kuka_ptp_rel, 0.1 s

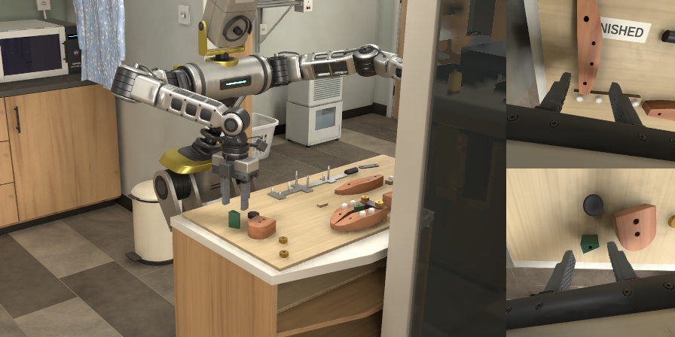R joints 113 47 -123 89 -74 75 -71, 491 -283 78, 0 0 -100, 96 28 0, 48. L joints 105 38 -123 48 -65 81 0, 576 382 87, 0 0 -100, -9 -100 0, 56. Torso joints 376. Base. Camera 1745 -1204 712, -74 58 -33, 61 79 1

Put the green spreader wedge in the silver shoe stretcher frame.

R: PTP_REL {A1 -0.05, A2 -0.05, A3 -0.03, A4 -0.08, A5 0.02, A6 -0.05, A7 -0.04}
L: PTP_REL {A1 -0.87, A2 -0.24, A3 -0.01, A4 -0.90, A5 0.11, A6 -0.52, A7 0.85}
